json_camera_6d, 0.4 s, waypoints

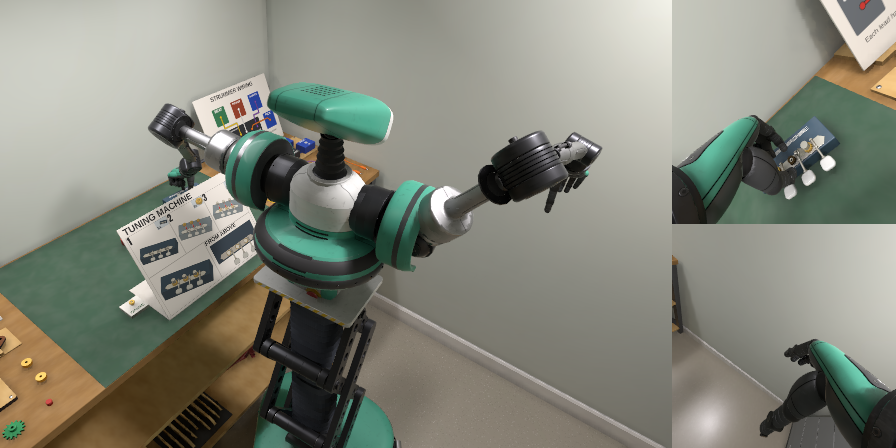R 564 -70 1210, -5 78 62, 50 -52 69, 96, tips 15 -12 123, 21 106 124, 4 106 125, -13 107 122, -28 104 102. L -572 -130 1776, -10 75 65, 71 51 -49, 15, tips 15 -26 124, 15 -69 125, 6 -44 74, -10 -40 66, -21 -39 59. Base. Camera 1092, 5 -78 -62
{"right": {"position": [0.564, -0.070, 1.210], "rotation": [-0.864, -0.346, 0.366, 0.501, -0.520, 0.692], "gripper": 0.096, "thumb": [0.015, -0.012, 0.123], "index": [0.021, 0.106, 0.124], "middle": [0.004, 0.106, 0.125], "ring": [-0.013, 0.107, 0.122], "little": [-0.028, 0.104, 0.102]}, "left": {"position": [-0.572, -0.130, 1.776], "rotation": [0.700, -0.410, 0.585, 0.707, 0.514, -0.486], "gripper": 0.015, "thumb": [0.015, -0.026, 0.124], "index": [0.015, -0.069, 0.125], "middle": [0.006, -0.044, 0.074], "ring": [-0.010, -0.040, 0.066], "little": [-0.021, -0.039, 0.059]}, "base": [0.000, 0.000, 0.000]}

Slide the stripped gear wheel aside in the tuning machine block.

{"right": {"position": [0.564, -0.070, 1.210], "rotation": [-0.864, -0.346, 0.366, 0.501, -0.520, 0.692], "gripper": 0.096, "thumb": [0.015, -0.012, 0.123], "index": [0.021, 0.106, 0.124], "middle": [0.004, 0.106, 0.125], "ring": [-0.013, 0.107, 0.122], "little": [-0.028, 0.104, 0.102]}, "left": {"position": [-0.573, -0.121, 1.784], "rotation": [0.699, -0.411, 0.585, 0.708, 0.513, -0.485], "gripper": 0.015, "thumb": [0.015, -0.025, 0.124], "index": [0.015, -0.069, 0.125], "middle": [0.006, -0.044, 0.074], "ring": [-0.010, -0.040, 0.066], "little": [-0.021, -0.039, 0.059]}, "base": [0.000, 0.000, 0.000]}
